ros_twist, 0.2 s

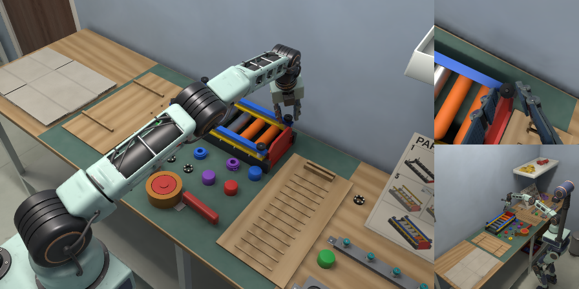R 817 -79 117, 34 -1 -94, 63 -74 23, 40. Base. Camera -100 -461 924, 57 42 -70, 61 -79 2

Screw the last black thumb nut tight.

twist: {linear: {x: -0.005, y: 0.003, z: 0.029}, angular: {x: -0.53, y: 0.01, z: 1.46}}
gripper: {position: 0.040}
cmd_vel: {linear: {x: 0.000, y: 0.000}, angular: {z: 0.00}}
